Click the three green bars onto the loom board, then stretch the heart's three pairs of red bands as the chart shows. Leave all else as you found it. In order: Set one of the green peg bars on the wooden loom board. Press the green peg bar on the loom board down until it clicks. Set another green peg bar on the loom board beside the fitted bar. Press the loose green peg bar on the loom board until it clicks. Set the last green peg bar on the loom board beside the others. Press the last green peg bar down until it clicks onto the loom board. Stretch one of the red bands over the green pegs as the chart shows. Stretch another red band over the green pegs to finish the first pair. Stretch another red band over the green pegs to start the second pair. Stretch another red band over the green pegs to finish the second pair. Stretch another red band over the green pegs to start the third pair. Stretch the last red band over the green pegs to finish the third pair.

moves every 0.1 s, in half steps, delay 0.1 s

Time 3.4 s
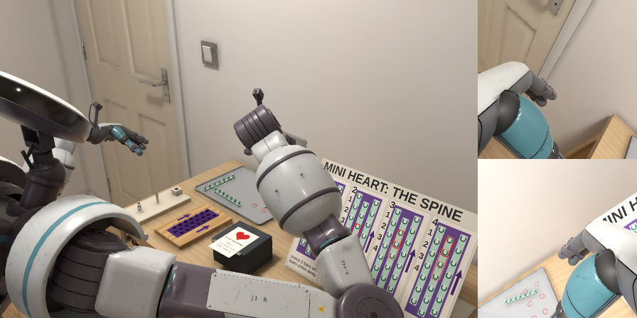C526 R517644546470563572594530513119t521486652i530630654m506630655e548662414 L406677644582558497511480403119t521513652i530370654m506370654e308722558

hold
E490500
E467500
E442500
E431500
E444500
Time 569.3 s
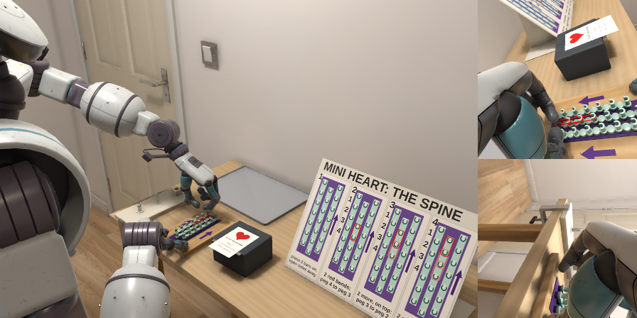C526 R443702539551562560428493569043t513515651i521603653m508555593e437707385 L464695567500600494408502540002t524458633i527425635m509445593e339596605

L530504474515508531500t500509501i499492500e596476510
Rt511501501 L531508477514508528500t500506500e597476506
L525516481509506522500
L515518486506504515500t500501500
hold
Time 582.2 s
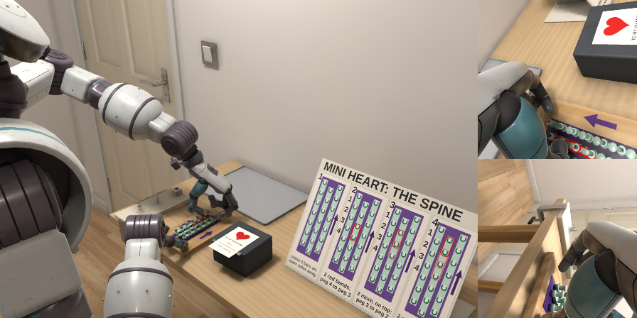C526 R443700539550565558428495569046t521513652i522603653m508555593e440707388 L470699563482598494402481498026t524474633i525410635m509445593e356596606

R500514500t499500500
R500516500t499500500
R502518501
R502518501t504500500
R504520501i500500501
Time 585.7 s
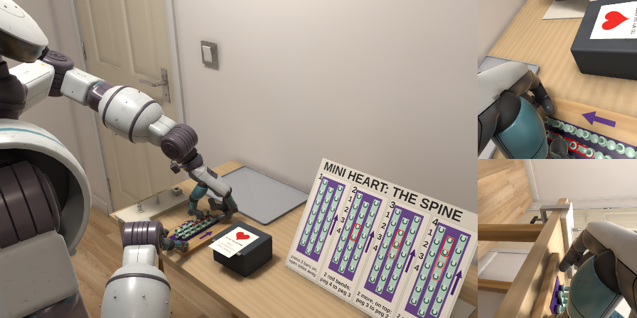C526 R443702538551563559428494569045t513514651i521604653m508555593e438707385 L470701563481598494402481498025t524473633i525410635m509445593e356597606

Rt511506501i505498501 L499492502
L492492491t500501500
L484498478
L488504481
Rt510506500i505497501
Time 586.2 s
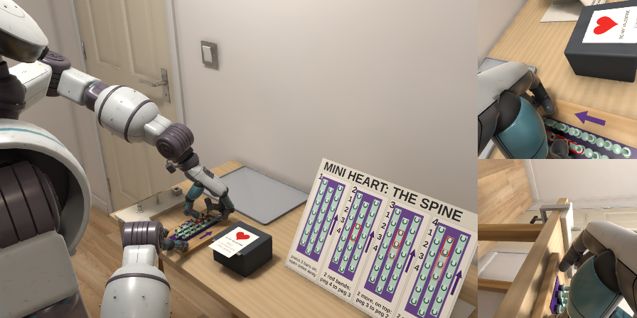C526 R443702538551563559428494570045t513514652i521604653m508555593e438707385 L467700559482598494402482498026t524475634i525410635m509445593e354597606

L501506503
L501508503
Rt510507501i506497501 L501508503
L501506504
L501506504
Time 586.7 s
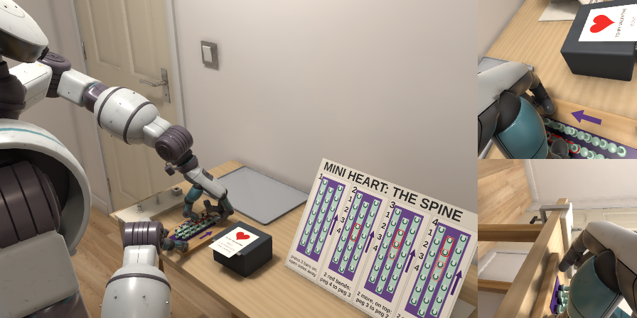C526 R443702538551563559428493569044t513514651i521604653m508555593e438707385 L467701559482598494402482498026t524475634i525410635m509445593e354598606

Ri505496501
L499506502
Rt509507500
L499506504
hold
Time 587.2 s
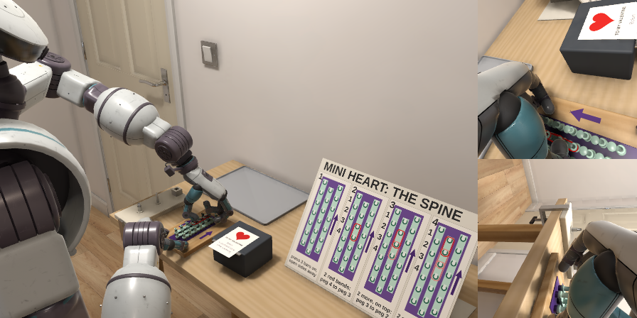C526 R443702538551563559428493569043t513515651i521604653m508555593e438707385 L467701559482598494402482498026t524474633i525410635m509445593e354598606

L499506504t499500500
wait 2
Ri505496501 L499504502
Rt509505501 L499500504
L499494504
L497492501e500490500
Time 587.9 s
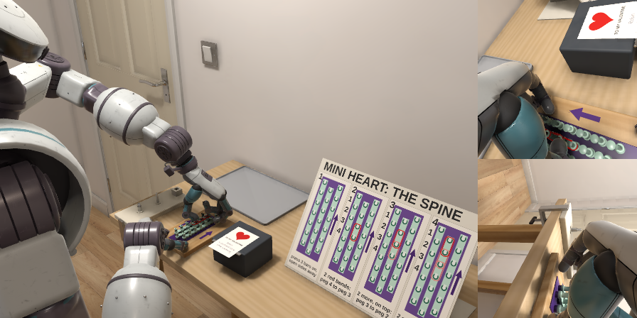C526 R443702538550563559428493569043t513516651i521603653m508555593e439707385 L466701559482598494402481498025t524474633i525410635m509445593e354598606

L491494489
L486498478
Ri505496500 L489504483
L495506496
L499508502
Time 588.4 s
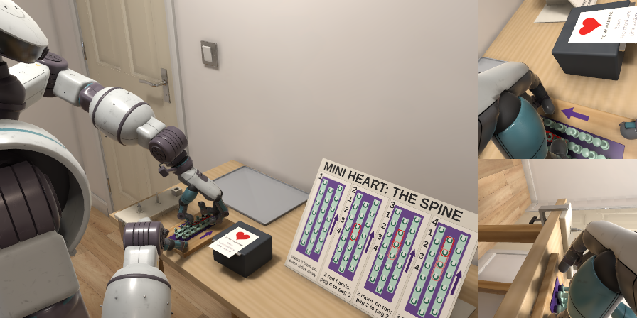C526 R443702538551563559428493569043t513516651i522603653m508555593e439707385 L464700555482598495402482498026t524474633i525410635m509445593e352598606

Rt509504501 L501508503
L501506503
L501506503
Rt509504500 L501506504
L501506504
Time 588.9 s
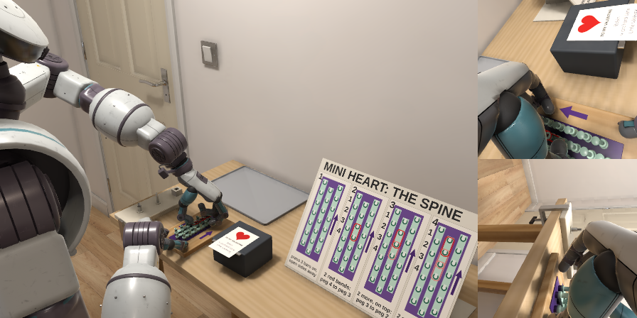C526 R443702538551563559428493569043t513516652i522603653m508555593e438707385 L463701555482598494402482498026t524474633i525410635m509445593e352598606

hold
Ri504496501 L499504502
Rt509504501 L499504502
L499506502
Lt501500500
Rt510504501 L499506504
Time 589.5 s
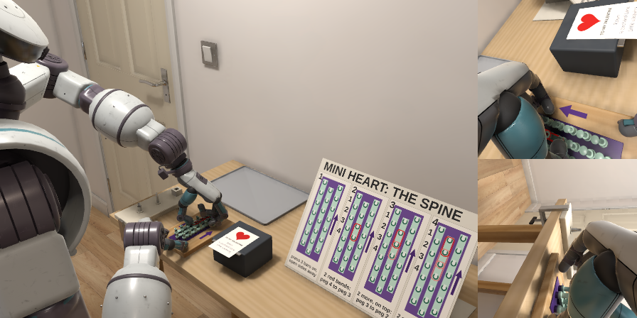C526 R443702538550563559428493569043t512516651i521603653m508555593e439707385 L463701555482598494402482498026t524474633i525410635m509445593e352598606

hold
Rt510503501
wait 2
Ri505497501 L499504502t501502501
L499500502
Rt511503501 L499494502
L499490502500498500500t500502501
L502482505500490500500
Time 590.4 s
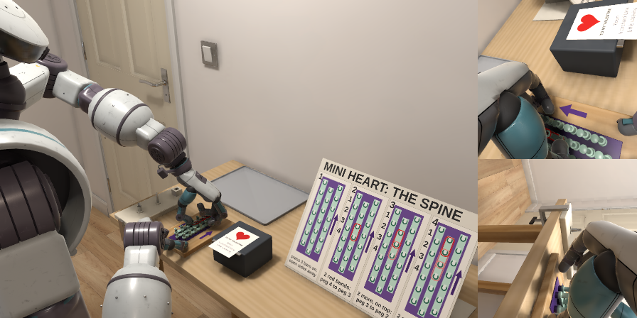C526 R443702538550563559428493569043t513516651i521603653m508555593e439707385 L463700555482598494402481497027t525475633i525410635m509445593e351598606

L504478508500480500500t499499500
L501484509500470500500
L499496510499464502500e498502499
L499502510499462502500e504504499
L501502511502462501500
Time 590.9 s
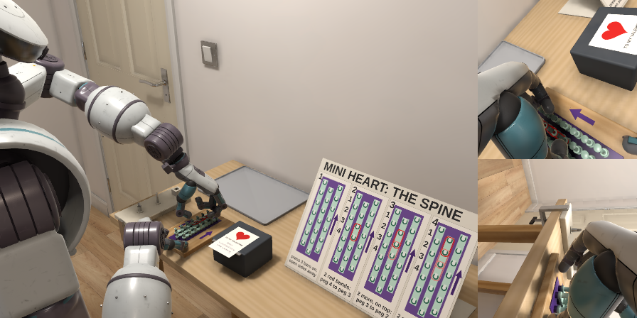C526 R443702538550563559428493569043t513515651i521603653m508555593e439707385 L463696556484598489406481473026t524474634i525410635m509445593e349598606

R503530503 L499502510502462501500
Rt511502501 L497502509500462500500
L496504507499462502500
L496504507501462503500
Ri505498500 L497502508502462501500e515506501
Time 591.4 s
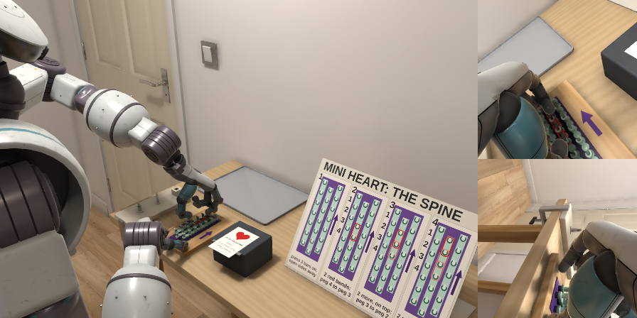C526 R443702538550563560428493569043t513515651i521603653m508555593e439707385 L462696558488598484422481441026t524474634i525410635m509445593e350601606

L496504507502462501500e519504500
L496504507501462503500
L494504506499462502500
Ri505498501 L494502506499462502500
L494502504501462503500
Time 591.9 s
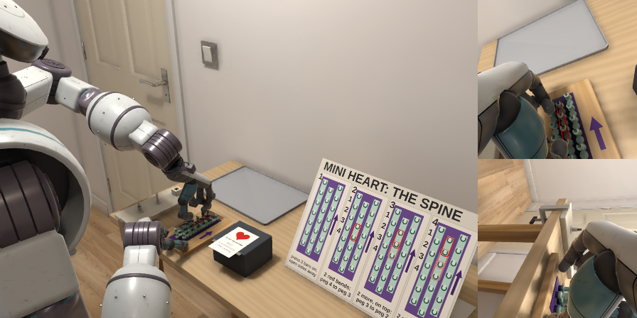C526 R443702538551563559428493569043t513516651i521603653m508555593e439707385 L460696559495598481449481416026t524474634i525410635m509445593e354603606

L494504504501462503500e525506500
Rt512501500 L494504504499462502500
L494504504499462502500
L494506504501462503500
L494506504501462503500
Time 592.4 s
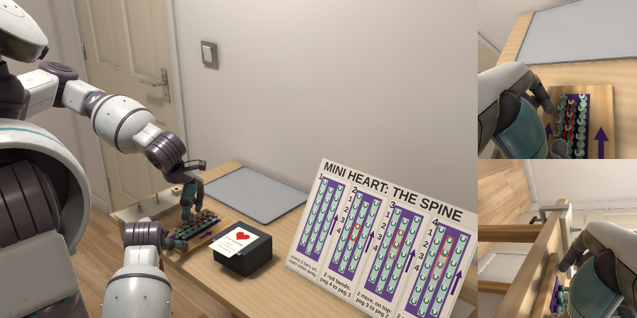C526 R443702538550563560428493569043t513515651i521603653m508555593e439707385 L458696560502598480483481403026t524474634i525410635m509445593e359606605

Rt512502501 L495506502501466503500e523508500
Ri505498502 L497512503500480500500
L501516504
Rt512502502 L501512503
L501506503499500502500
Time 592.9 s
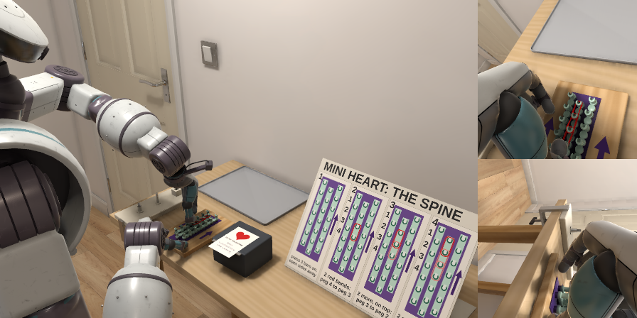C526 R443702538550562560427493568043t513515651i521602654m508555593e439707385 L458698560506598481502481402026t524474634i525410635m509445593e363609605

hold
Rt513502501i505499500
hold
hold
L502504505
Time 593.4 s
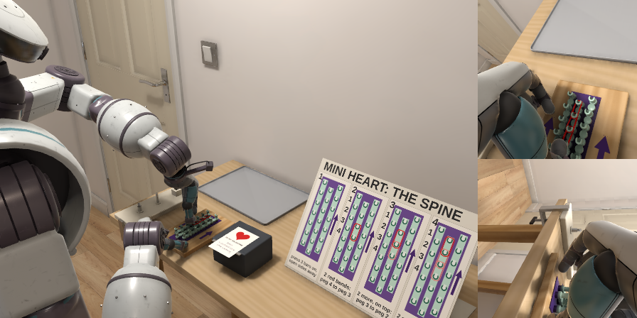C526 R443702538551562559428493569043t513516651i521603653m508555593e439707385 L457698560506598481503481402026t524474634i525410635m509445593e363609605

L502506505
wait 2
Rt512501501
hold
L501504503
L502508501
L503510499
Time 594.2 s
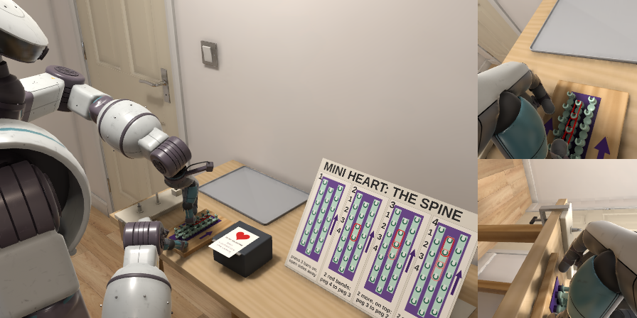C526 R443702538551562559428493569043t513516651i521603653m508555593e439707385 L458699560506598481503481402026t524474634i525410635m509445593e363609605

Rt512500501 L502508501
L501508503
L501508503
hold
L502508501
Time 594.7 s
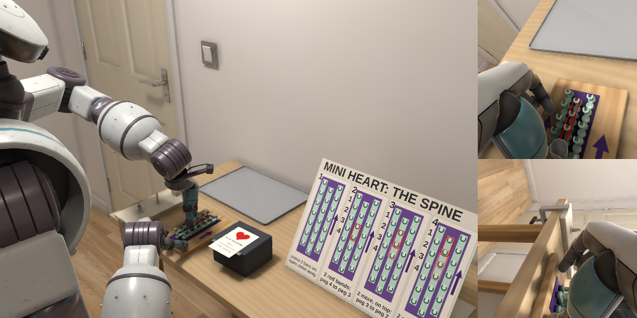C526 R443702538551562559428493569043t513516651i521603653m508555593e439707385 L458700560506598481503481402026t524474633i525410635m509445593e363610605

Ri505499501
hold
L502508501
L502510501t501501501
Rt511500501
L500510500t501502502
hold
Lt500503502
hold
Rt511499500 Lt500504503
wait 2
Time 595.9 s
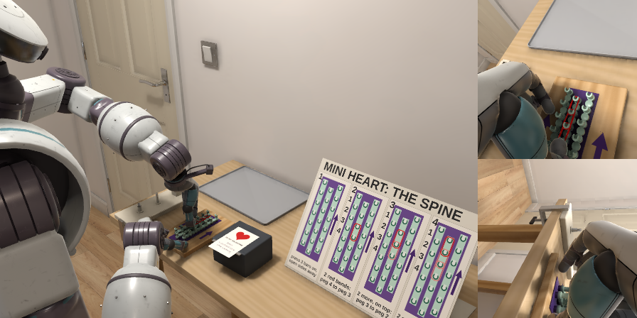C526 R443702538551562560428493569043t513515651i521603653m508555593e439707385 L458701559506598481503481402025t524474632i525410635m509445593e363611604

Rt511500501 L502508501
Ri505500500 Lt500503503
L503508499
Lt500504503
L503510499
Rt511501501
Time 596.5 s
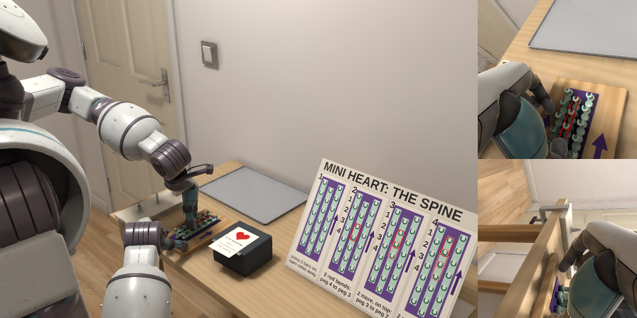C526 R443702538551562559428493569043t513515651i521603652m508555593e439707385 L458701559506598481503481402025t524473633i525410635m509445593e364611604

Ri504500501 L502510501
Lt501500500
Rt512501502
Ri505500502
Lt501500500
L502502501
L502498501t501500500
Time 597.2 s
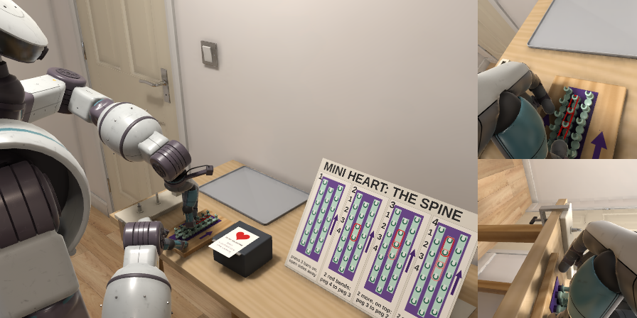C526 R443702538551562559428493569043t513516652i521603654m508555593e439707385 L458701559506598481503481402027t524475634i525410635m509445593e364611604

Rt513500501 L503494503
L507492511t500499499
Rt513499501 L519496525e506488502
L525502532
L516504520
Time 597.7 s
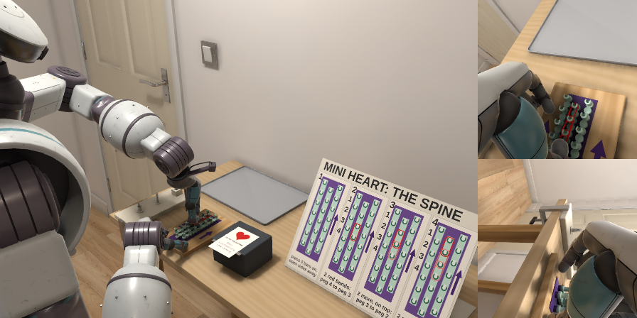C526 R443702538551562560428493569043t513516652i521603654m508555593e439707385 L460699562506598481503481402026t525474633i525410635m509445593e364609605

Ri504500500 L505506510
Rt512499501 L501508504
hold
L501508503
L501508503
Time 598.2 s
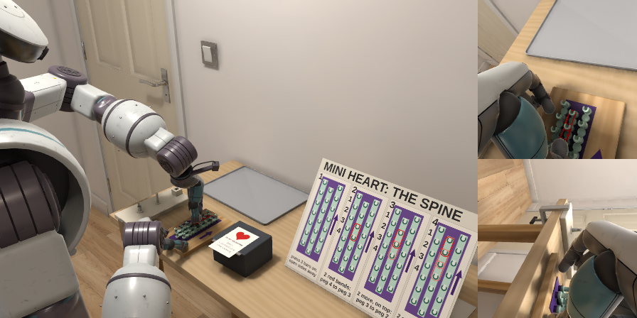C526 R443702538551562559428493569043t513515651i521603653m508555593e439707385 L461700563506598481503481402026t525474633i525410635m509445593e365609605

hold
L502506501
Rt512499501 L502508501t499500501
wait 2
Rt511498501 L499510502
Rt511498500
Lt500502502
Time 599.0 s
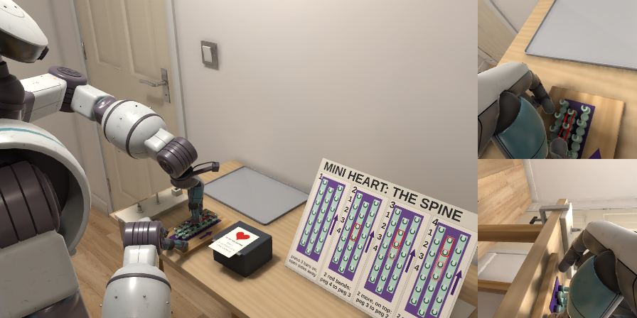C526 R443702538551562559428493569043t513515651i521603653m508555593e439707385 L461701563506598481503481402025t524473632i525410635m509445593e365610605

Ri505500501 L502510501t499502502
Rt511499501
hold
L499510502
Ri505501501 L499508502t500503502
L499506502
L499504502t499503502
Rt512500502 L502504501t499503502
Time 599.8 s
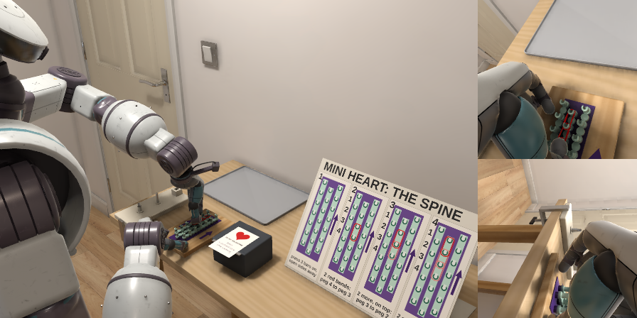C526 R443702538550562560428493569043t513515651i521603653m508555593e439707385 L461701563506598481503481402025t524474633i525410635m509445593e365610605

Lt500499500
L501502503t501498499
hold
L501506503t500499499
hold
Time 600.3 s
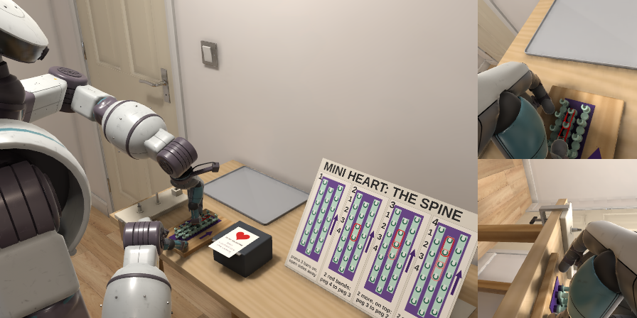C526 R443702538551562559428493569043t513516651i521603653m508555593e439707385 L461701563506598481503481402026t524474634i525410635m509445593e365610604

L501506503
Rt512499501
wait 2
L501506503
Rt512498501 L501508504t500501500
L501508504
L501510504
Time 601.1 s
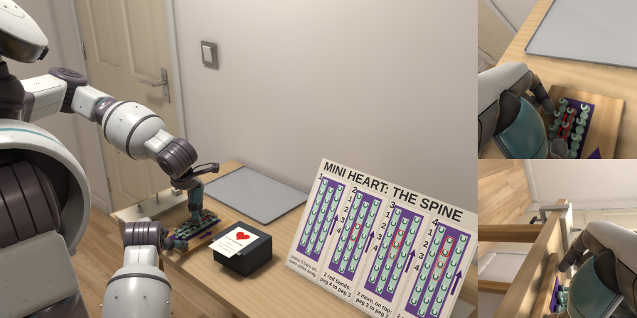C526 R443702538551562559428493569043t513516651i521603653m508555593e439707385 L461701563506598481503481402026t524474633i525410635m509445593e365610604

hold
Lt500500501
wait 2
L502506501t499500501
L502502501
L502496501
Rt513498501 L505492504t499500501
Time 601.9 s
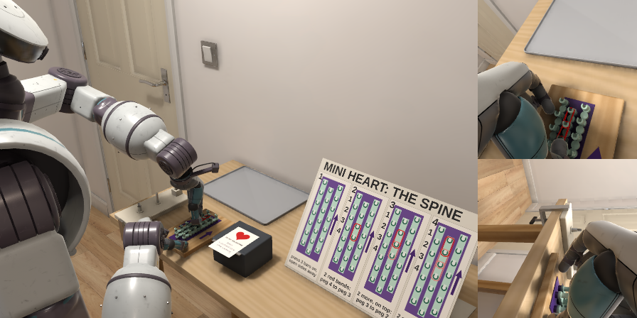C526 R443702538551562559428493569043t513516651i521603653m508555593e439707385 L461701562506598481503481402026t524474633i525410635m509445593e365610604

L516494516
L526500528e513492500
L519504524t501500499e508492501
L509504511
L502506505
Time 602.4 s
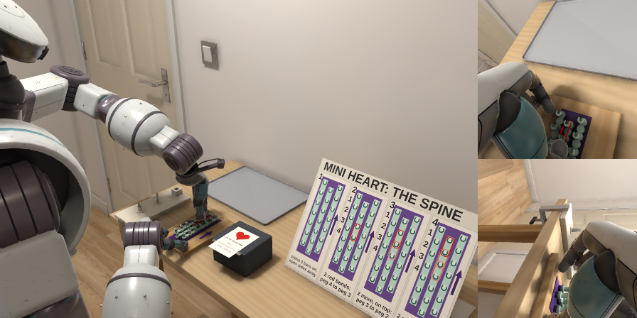C526 R443702538551563559428493569043t513515651i521603653m508555593e439707385 L465700566505598481503481402026t524474634i525410635m509445593e367609605

L501508504
L501508503
L501506503
L501506503
L501508503
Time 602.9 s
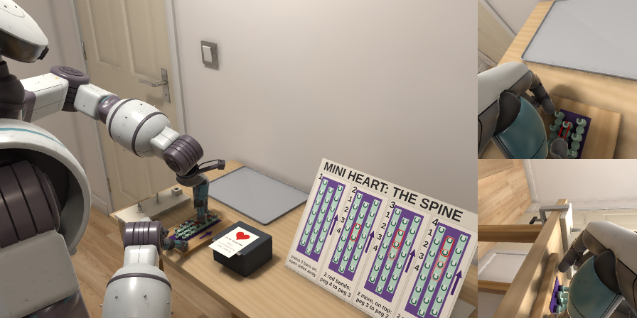C526 R443702538551562559428493569043t513515651i521603653m508555593e439707385 L465701566506598481503481402026t524474633i525410635m509445593e367609604

hold
L501506503
Ri504501501
Lt500500501
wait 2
L501504503
L500500500t499500501
L500494500
